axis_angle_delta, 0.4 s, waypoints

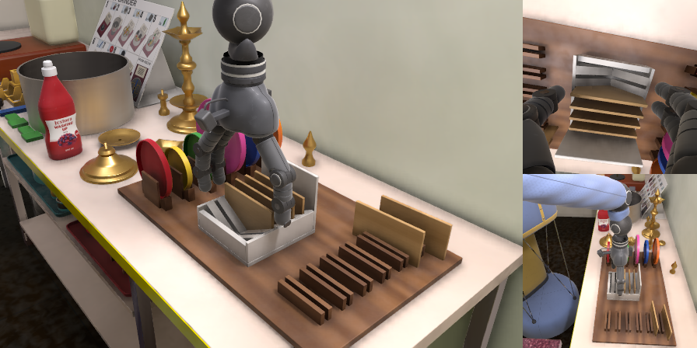R 674 -16 90, 0 0 -100, -59 81 0, 129, tips 0 -77 177, 15 74 178, -15 75 178. Camera 580 -655 471, 16 87 -47, 98 -18 0

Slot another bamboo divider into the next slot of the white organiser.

position: 4.9 -1.9 4.8; rotation: 0.13 0.04 0.99 0.9; gripper: 13.0; thumb: 0.0 -0.1 0.0; index: 0.0 0.0 0.0; middle: 0.0 0.0 0.0
